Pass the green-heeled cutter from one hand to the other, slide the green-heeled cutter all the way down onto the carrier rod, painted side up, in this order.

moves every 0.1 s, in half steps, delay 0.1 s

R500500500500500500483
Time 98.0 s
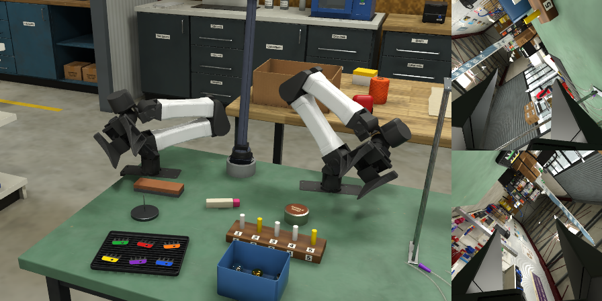C524 R428655569495522402580443483075 L586656540456525414574565481075

R498492478508496507500
R497478446519488518500
R500472402535480531500
R493464364545478543500
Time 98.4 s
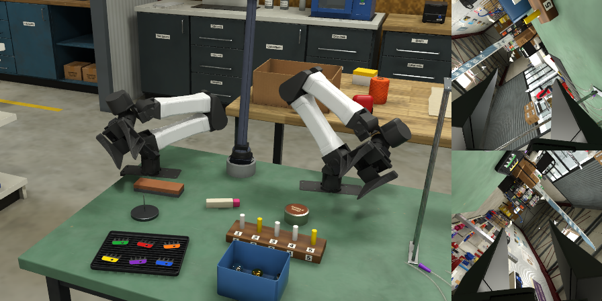C524 R432657565506531405581443487058 L586656540456525414574565481075

R477470341551480557500
R469486337556482563500
R468504343562480563500
R476522350566476562500
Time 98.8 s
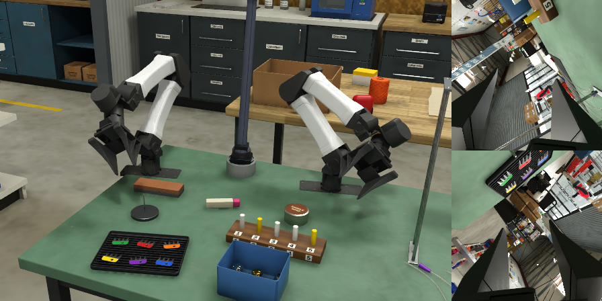C524 R434652542514556419593464491058 L586656540456525414574565481075

R486546365571472559500
R494564379574470556500
R498584409569470550500
R498598437562474542500
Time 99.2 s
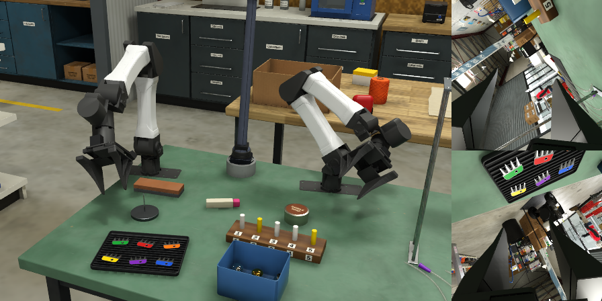C524 R434656518509578438599487497058 L586656540456525414574565481075

R497606474550480534500
R494608505
R493588513
R493558511
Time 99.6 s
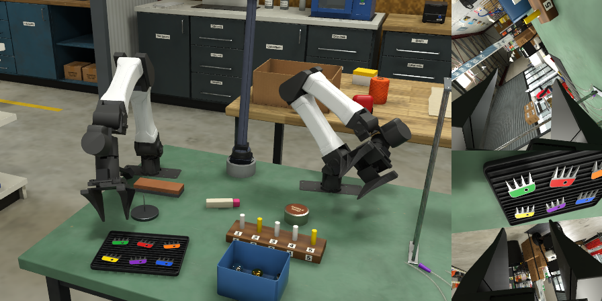C524 R434670514504590456600497503058 L586656540456525414574565481075

R495542507
hold
R500524497
hold
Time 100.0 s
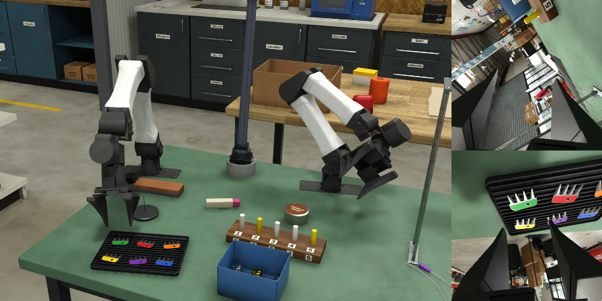C524 R434673515502590457600499504058 L586656540456525414574565481075

R499522498502498506497
R499524493502496506497
R501526482502496509500
R501534476502494512500
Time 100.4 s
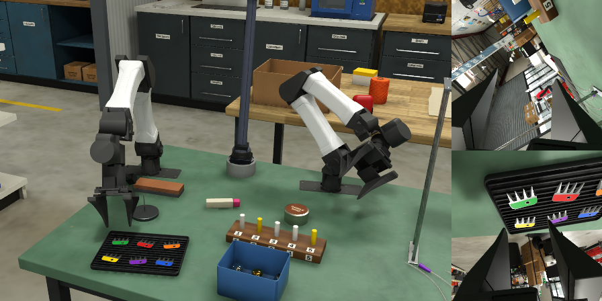C524 R434673514501590456600500504055 L586656540456525414574565481075

R503542475503494513500
R503540475503494513500
R501534473500494513500
R499536483502496512500
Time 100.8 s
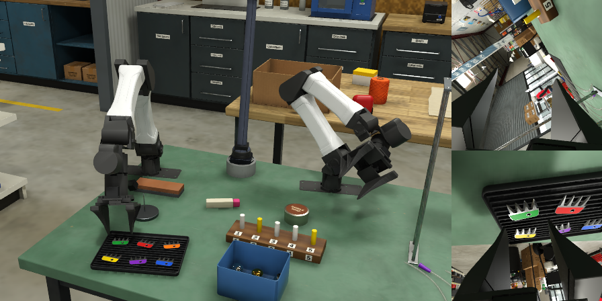C524 R434679514499592460600504506055 L586656540456525414574565481075

R499542496505496509500
R500544503
R499544506505496506500
R499542508
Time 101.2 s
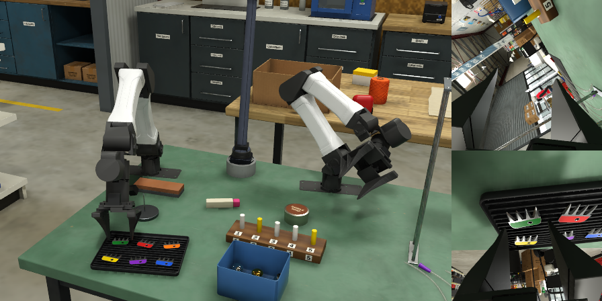C524 R434682513497592461600506506055 L586656540456525414574565481075

hold
hold
R501530504504498505484
hold
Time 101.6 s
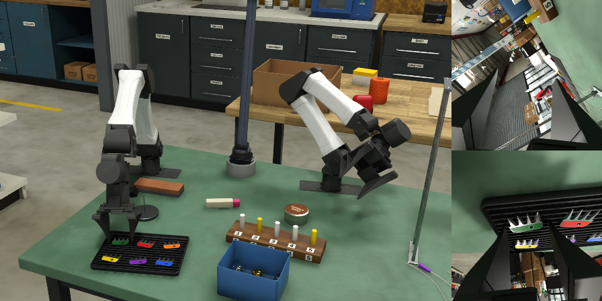C524 R434683513497592461600506506042 L586656540456525414574565481075

L500500500500500500460
R498496504503498503495 L480482498504506502460
R497446497498498504500 L448454493509514505460
R507398499496492501500 L409428486518524509500
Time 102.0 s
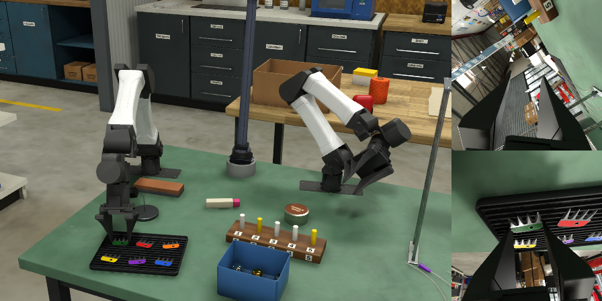C524 R434684513497592461600506506041 L584656540453525415573566479026

R524352504495482497500 L376408477524532514500
R547320514488464492500 L355406473532534520500
R573308533486442489500 L342420473541532526500
R598338564492422483500 L334442470547532526500
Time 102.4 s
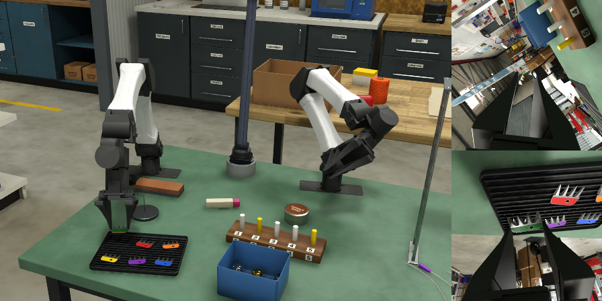C524 R437666513501590457599505514041 L562644539432529433562572468024

R613386592501408482500 L327456465546532525500
R617430603506400482500 L323466463547536526500
R616454602506398482500 L317472465548546528500
R614464593502396480500 L316474469546552532500
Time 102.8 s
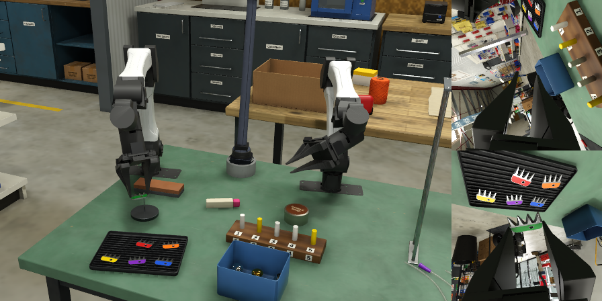C524 R451652522523589460587500550041 L536641538415535461547585475024

R613468589498398478500 L314474470546556535500
R606474584496402480500 L313474479542558536500
R598476577495408481500 L316474489539556535500
R585482570495418481500 L324476496530544530500
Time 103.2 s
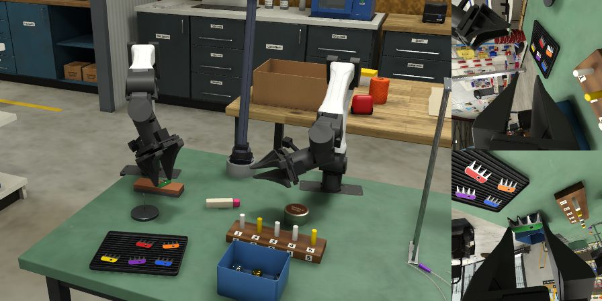C524 R464648531543586473558496581041 L510642534405530492531594487024

R570486562495430484500 L335480497519528523500
R553488550496446485500 L357484498
R537490539 L379490497
L410492490
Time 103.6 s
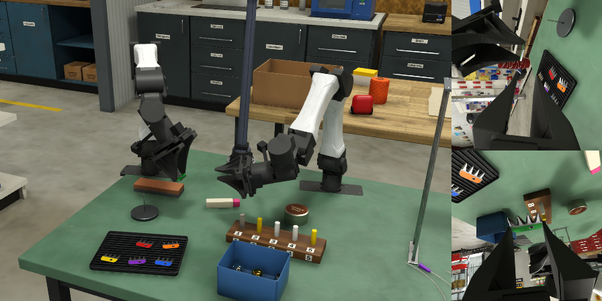C524 R472648536553583484535495594041 L489643536403523509522597492024

L439494485
L462494482
hold
hold
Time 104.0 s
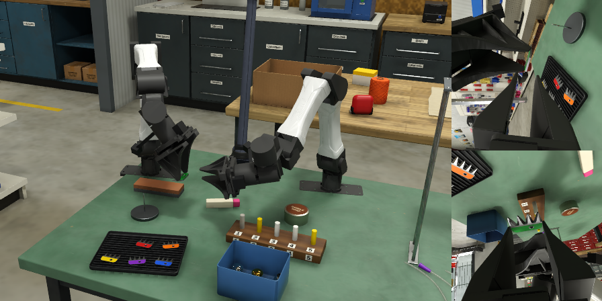C524 R473648537555582486532495595041 L483643536403522508521597492024

hold
L486496486
L474500487498498504500
L462504487499498506500
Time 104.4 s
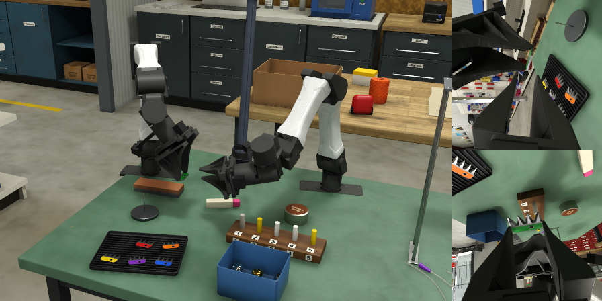C524 R473648537555582486531495595041 L482642535403521507521597492024

L449510487
L442512488499498508500
L447508489
L454504488
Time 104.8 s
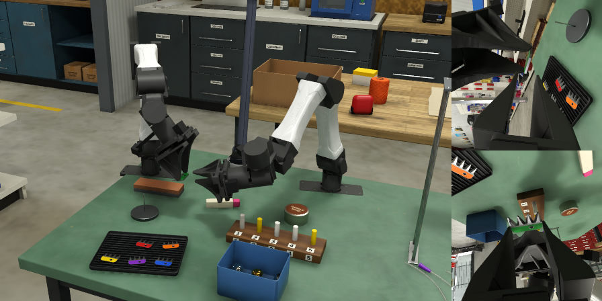C524 R473648537555582486531495595041 L477645535402520508520598493024

L466496486
hold
hold
L486494489498498504500
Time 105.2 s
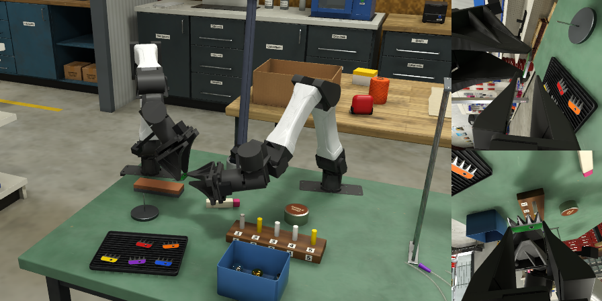C524 R473648537555582486531495595041 L474645534402519507518598492024

hold
L487498493
L481502495501500502500
L473504499501502502500
L467506501501504502500
L466508502
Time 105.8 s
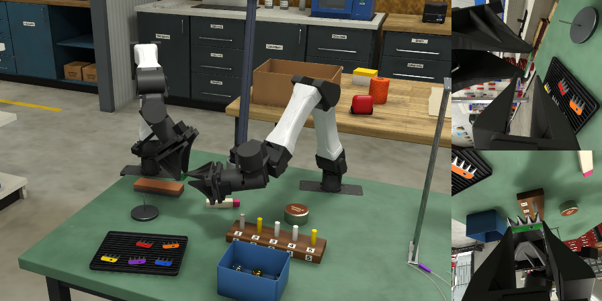C524 R473648537555582486531495595041 L473645534402519508518598493024

L472508500
L477506498501502502500
hold
L484500493
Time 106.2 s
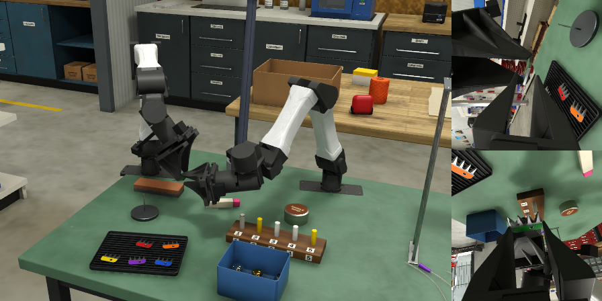C524 R473648537555582486531495595041 L471646535402519510518598493024

L487498493501500502476
hold
hold
hold
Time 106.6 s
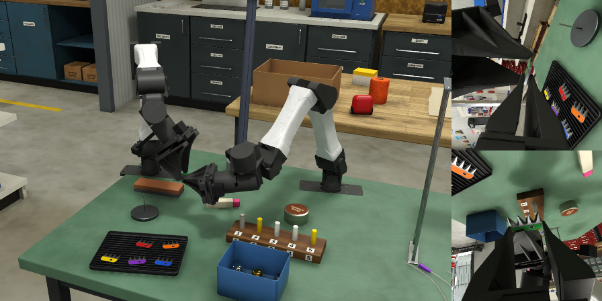C524 R473648537555582486531495595041 L470646535402518510518598493002

hold
hold
R509490518499494496517
hold
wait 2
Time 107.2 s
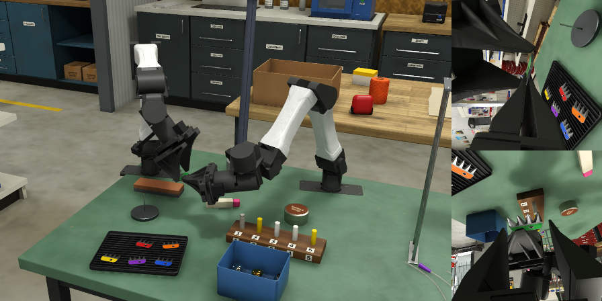C524 R473648537555582486531495595058 L470646535402518510518598493002

R499476514499496496500
R483448508495498497500
R448438521497502500500 L481502502501494502500
R406442545499512508500 L466502515500482503500
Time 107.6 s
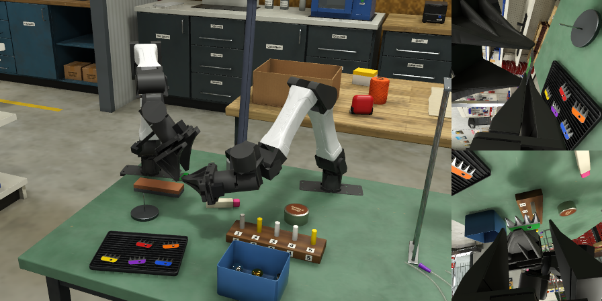C524 R472646538555583487531495595058 L470646535402518510518598493002

R370456574504524517517 L440516531501468502500
R353472608512538524500 L408544546504452499500
R352496622514542530500 L382548551506440501500
R357528618512542531500 L365520543503430507500
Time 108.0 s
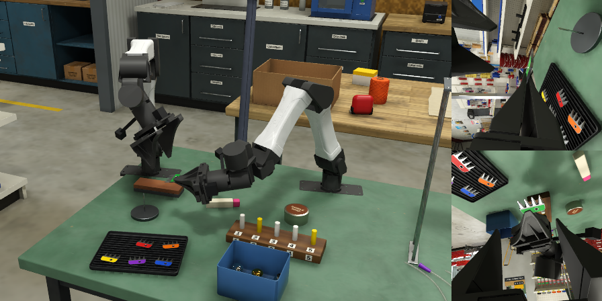C524 R454640546547585478546498589075 L461650543402521499521598496002

R368554601510536531500 L370506520500426513500
R383572584507530528500 L393512501500428513500
R405576564504522525500 L426526485500438510500
R423568542499516521500 L460544476502452506500
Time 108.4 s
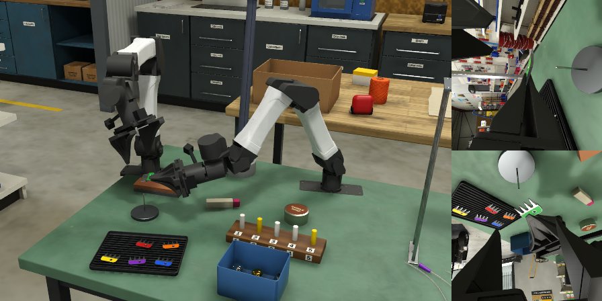C524 R438648561533592477561497579075 L444655552405520475520598501002

R441550519495510517500 L488550469503466503500
R458530503493506513500 L499540470
R471516495 L504528479
R481506492
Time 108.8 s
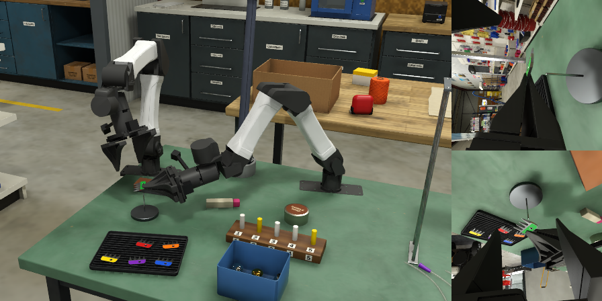C524 R432654564528593477565500576075 L442660550409520464520598504002

L504516492
R489502499495500507500
hold
R490502500
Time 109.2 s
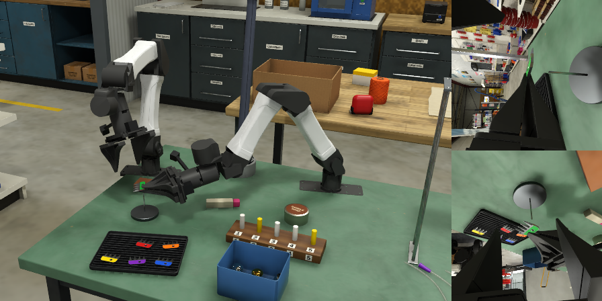C524 R431655563527593475565501576075 L442659549409519463518598504002

L506530495505496496500
L509542495505496493500
L512552496508494491500
L512560496
L513564494508494488500
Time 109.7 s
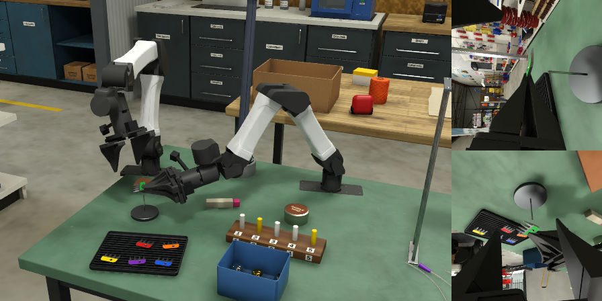C524 R431655563526593475565502576075 L443660549409520462519598504002

L512560496
L511552494
hold
L509538495
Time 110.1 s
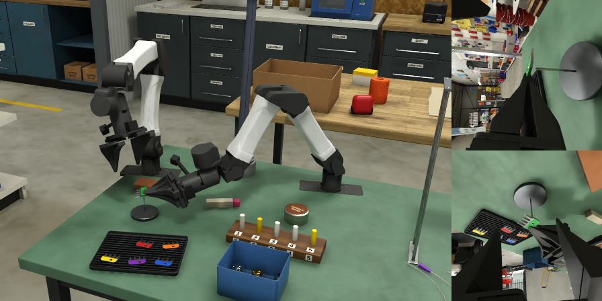C524 R431655564526593475565502576075 L443664549410522462522597506002

L509534495506496495500
hold
L509532495
hold
L509530495505496496500
L506528495502496499500
L505530493503496500500
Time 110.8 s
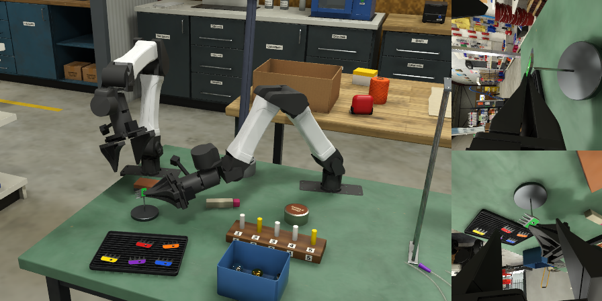C524 R431655564526593475565502576075 L443664549410523462522597506002

L503532495
L503538495
L505540496
L505546496503496497500
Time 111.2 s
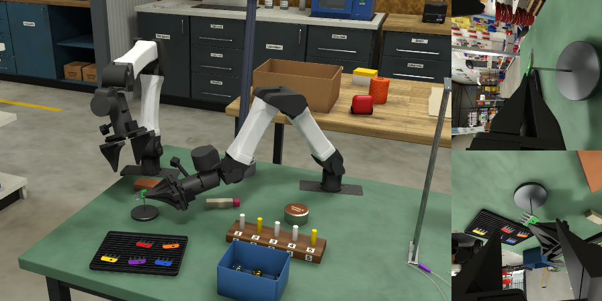C524 R431655564526593475565502576075 L443666549410522462521598506002

L507550497
L507546497
L507542497
hold
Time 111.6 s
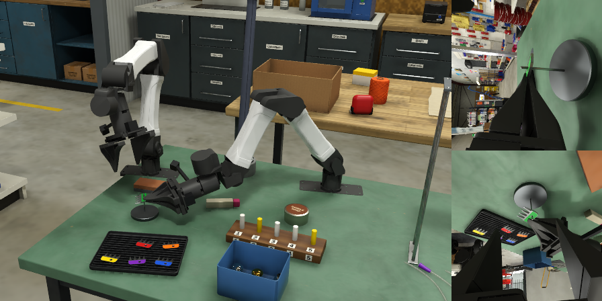C524 R431655564526593475565502576075 L443669549410522462522597507002

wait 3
L501526494501498494500
L495528491500498490500
L495536491501498486500
L495546491502498480500
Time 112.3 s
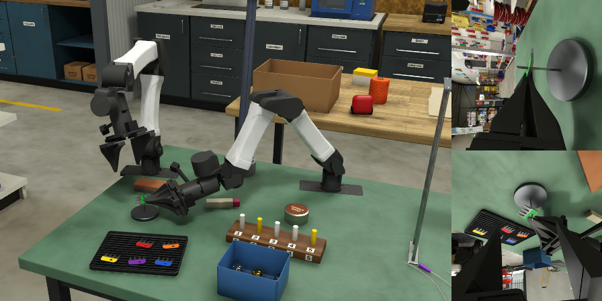C524 R431655564526593475565502576075 L443670549410523462522597507002

L495552491502498477500
L497556493504498476500
L498554491504498479500
L498550491503498482500
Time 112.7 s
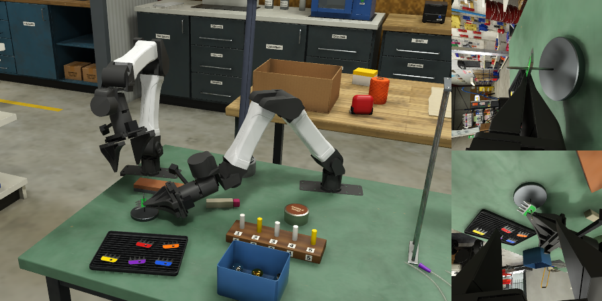C524 R431655564526593475565502576075 L442674549412530463529595508002

L498544491502498483500
hold
L498530491
hold
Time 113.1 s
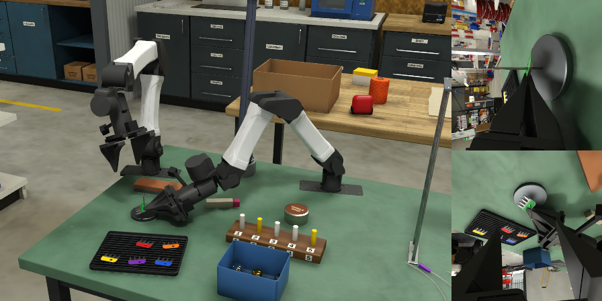C524 R431655564526593475565502576075 L442677549414534463533594510002

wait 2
L495518491499498496500
L495516491497498497510
L495516491497498497506
hold
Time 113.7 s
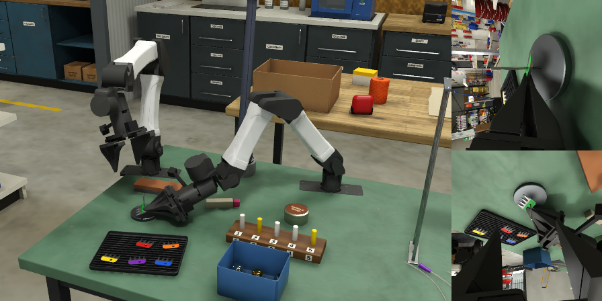C524 R431655564526593475565502576075 L442677549414535463534594510012

hold
L495516491499498498504
hold
L497512493
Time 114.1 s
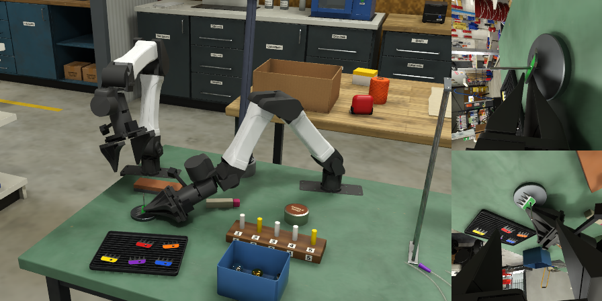C524 R431655564526593475565502576075 L442677548414535463534594509010

L506502498497498500500
L517488502497498503500
L525484506
L535480508
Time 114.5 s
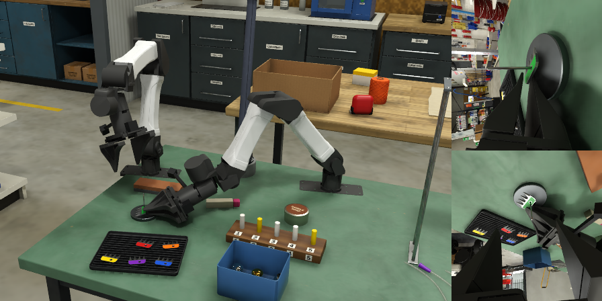C524 R431655564526593475565502576075 L443678549414535463534593510010

L543468512
L551458515
L559444522497498500500
L564428525497500500530
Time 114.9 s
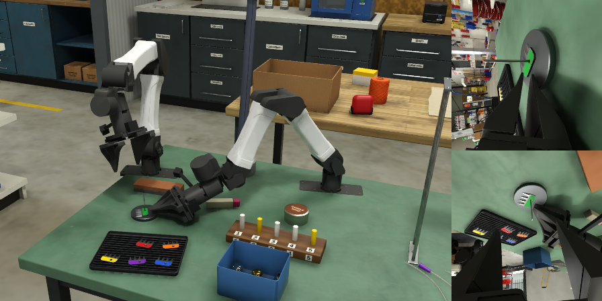C524 R431655564526593475565502576075 L449678551415537463536593510010

L561408525497500500500
L558398520497500500540
L549406517499500498535
L543426514
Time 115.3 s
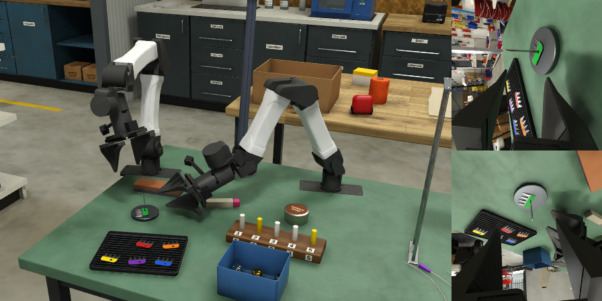C524 R431655564526593475565502576075 L456665554414534463533594509073

L534462514
hold
hold
hold
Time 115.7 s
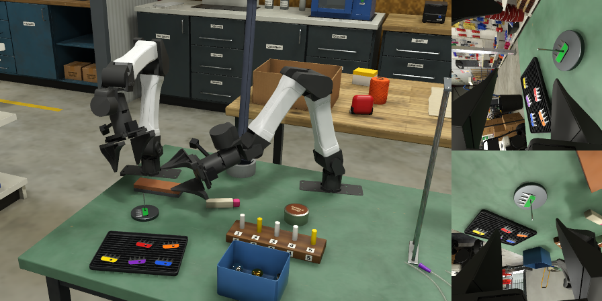C524 R431655564526593475565502576075 L459655555413532463531595508075

L517518505
hold
hold
hold
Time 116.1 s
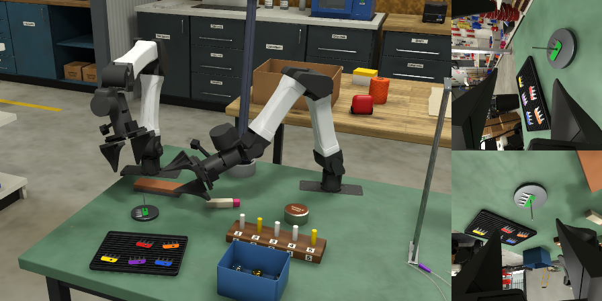C524 R431655564526593475565502576075 L460657556414535463534594510075

hold
hold
hold
hold
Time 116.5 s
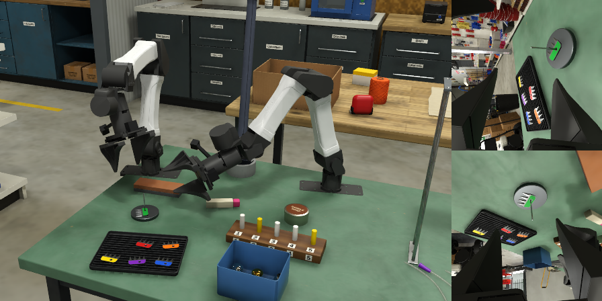C524 R431655564526593475565502576075 L460657556414535463534593510075

hold
hold
hold
hold
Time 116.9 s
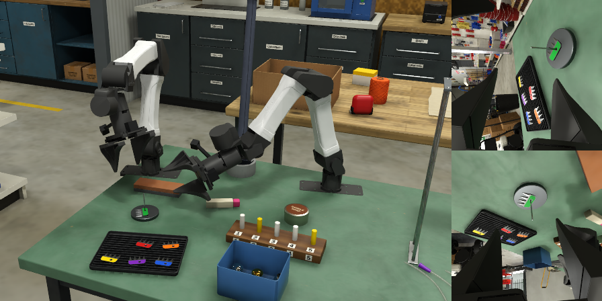C524 R431655564526593475565502576075 L460657556414535463534593510075

done
